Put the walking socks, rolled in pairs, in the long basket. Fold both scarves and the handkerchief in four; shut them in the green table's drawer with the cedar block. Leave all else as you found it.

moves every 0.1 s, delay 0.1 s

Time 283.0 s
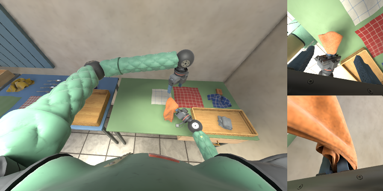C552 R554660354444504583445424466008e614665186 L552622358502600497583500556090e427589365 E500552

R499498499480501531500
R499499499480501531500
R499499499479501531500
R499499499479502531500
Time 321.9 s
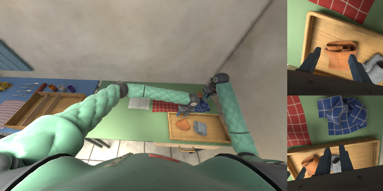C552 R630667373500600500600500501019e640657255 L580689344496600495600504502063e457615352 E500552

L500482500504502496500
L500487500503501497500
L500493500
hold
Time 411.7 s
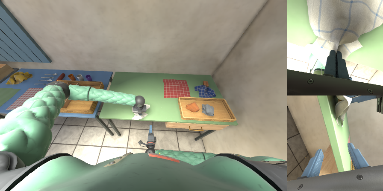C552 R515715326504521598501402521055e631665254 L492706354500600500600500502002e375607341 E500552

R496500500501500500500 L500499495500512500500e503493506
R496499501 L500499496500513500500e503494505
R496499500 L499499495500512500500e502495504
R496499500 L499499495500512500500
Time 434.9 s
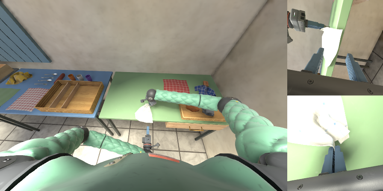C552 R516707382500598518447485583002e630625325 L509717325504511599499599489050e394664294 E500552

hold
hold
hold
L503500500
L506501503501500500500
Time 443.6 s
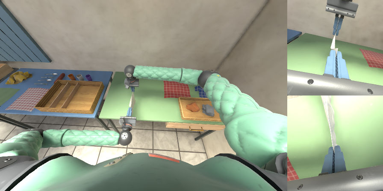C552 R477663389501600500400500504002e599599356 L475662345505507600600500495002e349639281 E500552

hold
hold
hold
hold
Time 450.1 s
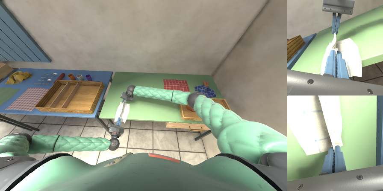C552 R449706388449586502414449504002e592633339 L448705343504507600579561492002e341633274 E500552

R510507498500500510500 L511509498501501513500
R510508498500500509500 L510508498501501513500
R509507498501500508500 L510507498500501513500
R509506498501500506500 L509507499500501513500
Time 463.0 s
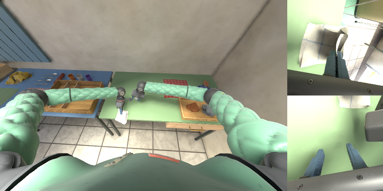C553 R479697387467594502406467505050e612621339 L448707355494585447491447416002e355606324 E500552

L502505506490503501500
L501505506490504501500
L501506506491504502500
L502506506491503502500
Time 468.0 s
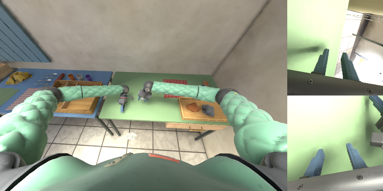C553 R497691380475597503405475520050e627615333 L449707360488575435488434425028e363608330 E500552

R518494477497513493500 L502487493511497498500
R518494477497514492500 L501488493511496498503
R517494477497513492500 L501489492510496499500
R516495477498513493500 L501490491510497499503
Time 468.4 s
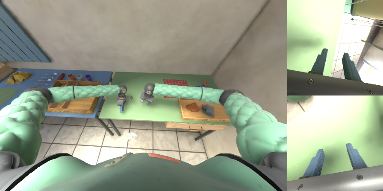C553 R504689371486599503409486539050e631615331 L449703358493585448491447415034e355604325 E500552

R516496476497513493500 L501491490511497499500
R515496476497513493500 L502493490511497498503e488494492
R513497476497514493500 L502495489510497498500
R512498476498514494500 L501497489510497499500
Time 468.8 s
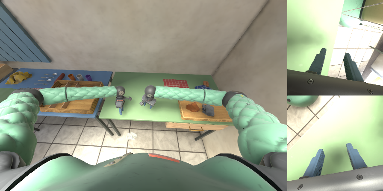C553 R511687361497600501418497557050e633616329 L449700354497592462494462408040e348600320 E500552

R511498476499514497500 L501498487508498500500
R511499476500514500500 L501498484506499500504
R511500475501515501500 L501499482506500499500
R511499474502516500503 L501499480506500499500
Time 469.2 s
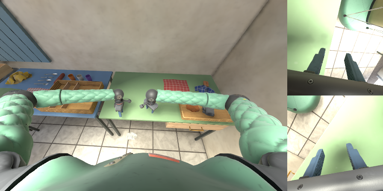C553 R515687351499600501432498573050e638619323 L450700348499596472495472404044e343600315 E500552

R511499473502515500500 L501499479505500500500
R510499474501515501500 L500499478505500500504
R509499473501515501500 L501499477506500500500
R509499474501515500500 L501499476506500500500
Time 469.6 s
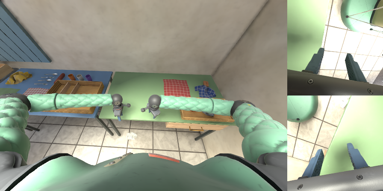C552 R519687340499600504451496587053e643623315 L450700339499598480496480402048e339601310 E500552

R509499475501515500500 L501499476505500500500e495500493
R508500475501515501500 L501499476505500500503
R508500476501515501500 L501499477506500500500
R508500477501515501500 L501499477506500500500
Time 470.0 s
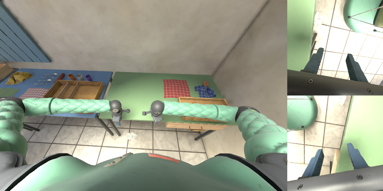C552 R522687330499600506472494596053e647627307 L450700329499599488495488401051e336601306 E500552

R506499478501515500500e505506488 L501499478505500500500
R505499480502516500503 L501499479505500500504
R504499482502516501500 L500499482505500500500
R503500484501514501500 L500500484506500499500
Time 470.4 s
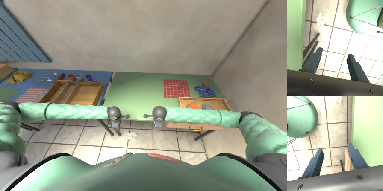C552 R524687322500600508495492600056e649630301 L450700321499600496495496400055e334603302 E500552

R502502486502510500500 L500504487507500499500
R501506488503505500500 L501512487507500500500
R500514490504502500500 L501526490507500500500
R500520491504500500500 L501538491507500500500e507519495
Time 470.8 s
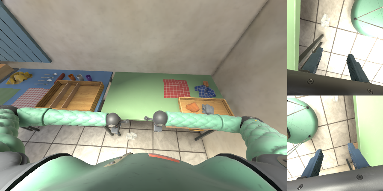C552 R525690318500599511504489599056e650633298 L450704317500600505496505400055e333605298 E500552

R501524492503500500500 L500545492507500500500e509522495
R501524494503500500500 L501543494507500500500e509522495
R501519495503500500500 L501534495506500500500e508518496
R501513496 L501524496504500500500
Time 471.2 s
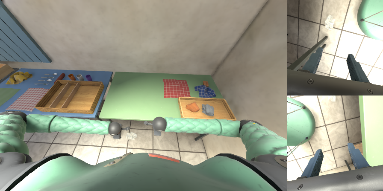C552 R525700315500599516504484599056e649636294 L450722314500599515496515401055e336614295 E500552

R501506498501500500500 L500512498
hold
hold
hold
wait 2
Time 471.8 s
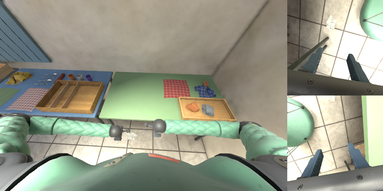C552 R525702315500598517504483598056e649637292 L450727314500599517496517402055e338618294 E500552

R500500499 L500501499
R500503499e499503504 L500504499e500504501
R501507499e499507504 L501507499e500508501
R501511499e500512502 L501510499e500512502
R501513499e499514502 L501512499e500514502
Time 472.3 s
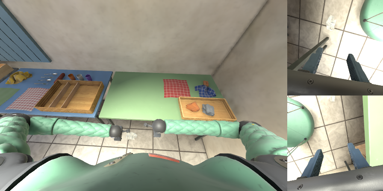C552 R525702315501598517505483598056e649638293 L450727314500599517496517402055e338619294 E500552

R500516499e499518502 L500516499e500517501
R500519500e499520502 L500519499e500519501
R501523499e499522501 L500523499e501522502
R501524499e499522500 L501524499e502523502
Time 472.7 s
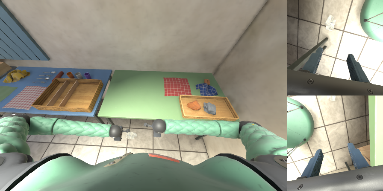C552 R525703315500598517504483598056e649638293 L450728314500599517496517402055e338619294 E500552

R501524499e499522500 L501524500e502523501
R500523499e499521501 L501522499e501522501
R501520499e499520502 L501519499e501520502
R501519499e499520502 L501519499e501520502
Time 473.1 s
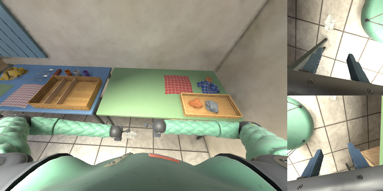C552 R525704315500598517504483598056e649639292 L450729314500599517496517402055e338620294 E500552

R501518499e500520502 L501518499e500519502
R500519499e499520502 L500519499e500520502
R500520499e499521501 L500520500e500520501
R500520499e499521501 L501519500e500520501
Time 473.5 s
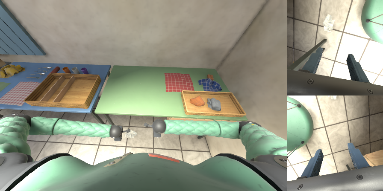C552 R525704315500598517505483598056e649637292 L450729314500599517496517402055e338618294 E500552

R501518499e500519502 L501517499e500519502
R501520499e500520502 L500520499e500520502
R501520500e499521501 L500520499e500521501
R500519500e499521501 L501519499e500520501
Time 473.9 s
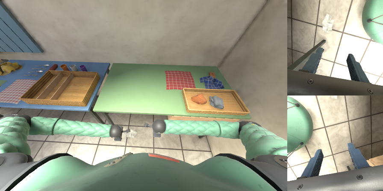C552 R525704315500598517504483598056e649639292 L450729314500599517496517402055e338620294 E500552

R500518499e499519502 L501518499e500519502
R500519499e499520502 L500519500e500520502
R501521499e500521501 L500520500e500521501
R501520499e500521501 L501520499e501521501
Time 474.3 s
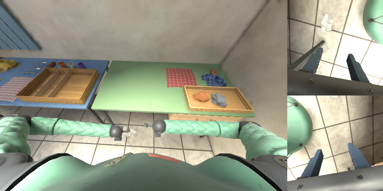C552 R525704315500598517504483598056e649639293 L450729314500599517496517402055e338620294 E500552

R501519499e499520501 L501519499e501520502
R500519500e499520502 L500519499e500519502
R500519500e499520502 L500518499e500519501
R500520499e499521501 L500520500e501521501
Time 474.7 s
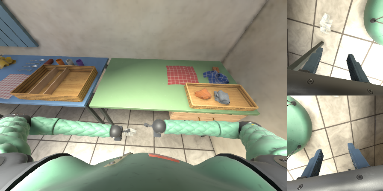C552 R525704315500598517504483598056e649638293 L450729314500599517496517402055e338619294 E500552

R501520499e500521501 L501520500e501521501
R501519499e500520501 L501519499e500520502
R501520499e499520501 L501520499e501520501
R500519499e499520501 L500519500e500520501
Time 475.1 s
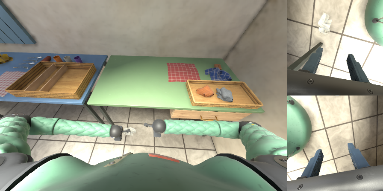C552 R525704315500598517504483598056e649638293 L450729314500599517496517402055e338620295 E500552

R500518499e499521502 L500518499e500519501
R500519500e499521502 L500519499e500520502
R500520500e499521501 L500519500e500520501
R501519500e500520501 L501519500e500520501
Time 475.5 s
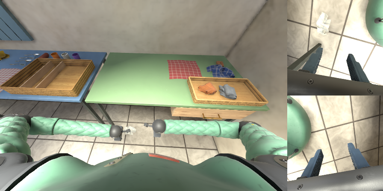C552 R525704315500598517504483598056e649638293 L450729314500599517496517402055e338619295 E500552

R501520499e500520501 L501520499e501521501
R500519499e499520501 L500519499e500520501
R500519499e499520501 L500519500e500519501
R500519499e499520501 L500519500e500520501
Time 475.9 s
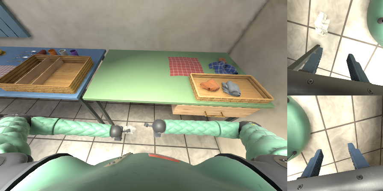C552 R525704315500598517504483598056e649638293 L450729314500599517496517402055e338620295 E500552

R501519500e500520501 L501519499e500520501
R501520500e500520501 L501519499e500520501
R500519499e500521501 L500519500e500520502
R500517499e499520502 L500517500e500519501
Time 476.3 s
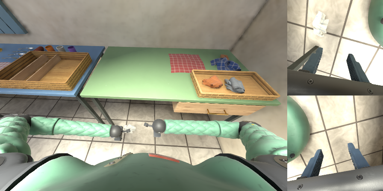C552 R525704315500598517504483598056e649638293 L450729314500599517496517402055e338619295 E500552

R500516500e500519502 L500515499e499518501
R501513500e500518502 L500513499e499517501
R500509499e500513502 L500509500e500512502
R500506499e499508501 L500506500e500508501
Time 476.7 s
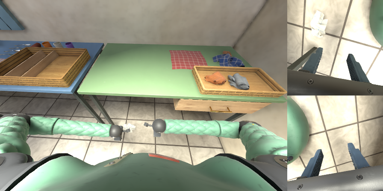C552 R525703315501598517504483598056e649637293 L450727314500599517496517402055e338618295 E500552

R500503500 L500503500e501504501
Le501501501
hold
hold
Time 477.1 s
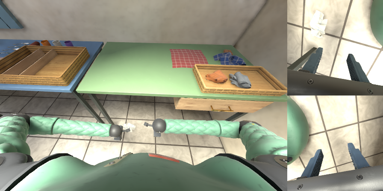C552 R525702315500598517504483598056e649637293 L450727314500599517496517402055e338618295 E500552

L501500499
hold
R500501499 L500501499
R500506499e499507501 L500506500e500506501
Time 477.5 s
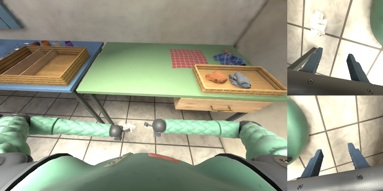C552 R525703315500598517504483598056e649637293 L450727314500599517496517402055e338618295 E500552

R500513499e500515501 L500512500e500514501
R501519500e500520501 L500518500e500520501
R501523500e500521500 L500523500e501522501
R500525500e499522500 L501525499e502523501
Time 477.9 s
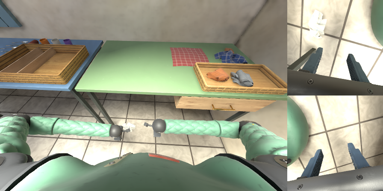C552 R525703315500598517504483598056e649638293 L450728315500599517496517402055e338619295 E500552

R500521499e499521500 L501521499e501521501
R501520499e499521500 L500520499e501521501
R501519499e500520501 L500519500e500520501
R500520500e499521501 L501519500e500520501
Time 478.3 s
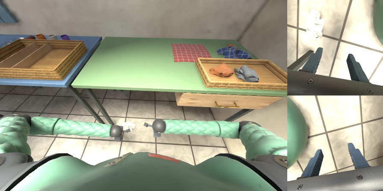C552 R525704315500598517504483598056e649638293 L450729314500599517496517402055e338619295 E500552

R500521500e499521501 L501520500e501521501
R500518500e500520501 L500518500e500520501
R500518499e500520501 L500518500e500520501
R500520499e500521501 L500520499e500521501
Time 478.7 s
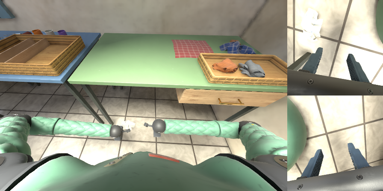C552 R525704315500598517504483598056e649638293 L450729315500599517496517402055e338620295 E500552

R501520500e500521501 L500519499e500521501
R501520500e500521501 L500520500e500521501
R500519500e500522501 L500519500e500521501
R500514500e500520502 L501514500e499518501
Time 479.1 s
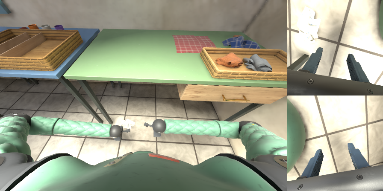C552 R525704315500598517504483598056e649638293 L450729315500599517496517402055e338619295 E500552

R500507499e500512502 L501507500e499511501
Re500504501
hold
hold
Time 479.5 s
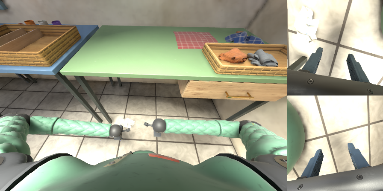C552 R525702315500598517505483598056e649637294 L450727315500599517496517402055e338617295 E500552

hold
R500499500
L500501501
L501504505
L502508510
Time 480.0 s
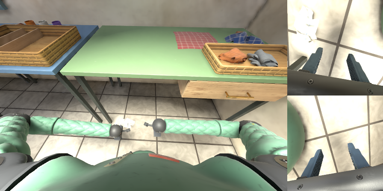C552 R525702315500598517504483598056e649637294 L450727315500599517496517402055e338618295 E500552

L503512515499500499500
L504515518
L504517521498501500500
L504518522
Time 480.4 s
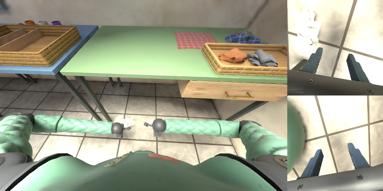C552 R525702315500598517504483598056e649637294 L451734322501599516496516401055e342620299 E500552

L504519523499500500500
L504519523499500500500e516506515
L505518523498500500500
L504518523498500500500
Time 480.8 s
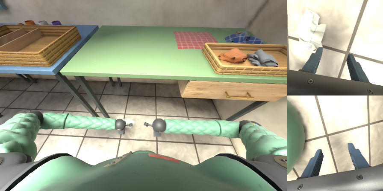C552 R525702315500598517504483598056e649637294 L453741330501599513495513401055e346622303 E500552

L504519522
L504518521499500500500
L504516520499500500500
L503513516499500500500
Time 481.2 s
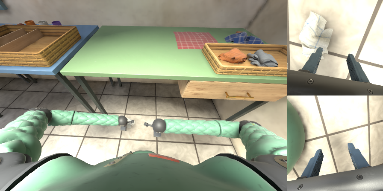C552 R525702315500598517504483598056e649637294 L455751341501599510495510401055e354626309 E500552

L503509512499500500500
L501505508
hold
L500500500
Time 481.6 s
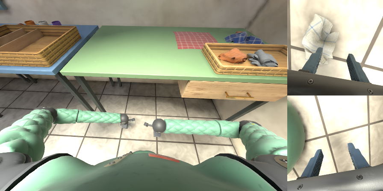C552 R525702315500598517504483598056e649637293 L455755346501600509495509401055e357627311 E500552

hold
hold
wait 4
L500499501500497500500
L500499501499494500500
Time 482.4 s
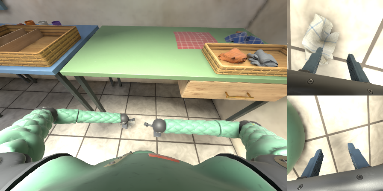C552 R525702315500598517504483598056e649637293 L455755346501600509495509401055e357628311 E500552

L500499501499491499500
L500499502500489499500
L500500502499487500500e503505499
L500501503499485500500
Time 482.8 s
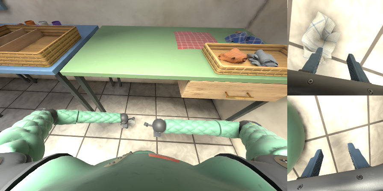C552 R525702315500598517504483598056e649637294 L455755346500600508510508401055e357629309 E500552

L500502503499484499500
L500503501499484499497
L500503502499485500500
L500503502499485500500
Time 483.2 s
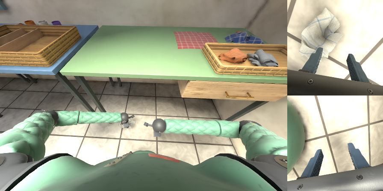C552 R525702315500598517504483598056e649637294 L455757348500600506533506406055e358632307 E500552

L500504501499485499500
L500505501499485499500
L500505502499484499500e505508496
L500506501499484500500e506508497
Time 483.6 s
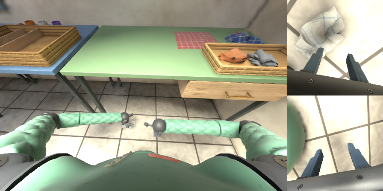C552 R525702315500598517504483598056e649637294 L456759348499600504553504415052e359636304 E500552

L500506502499484500500e505508495
L500506501499485499500e505509494
L500506500499485499500
L501506500500484500500
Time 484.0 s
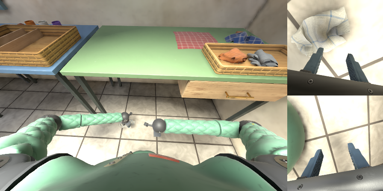C552 R525702315500598517504483598056e649637294 L455762349499600502572502430052e361639302 E500552

L501507500499484500500
L500508500499484499497
L500507501499485499500
L500508500499485500500
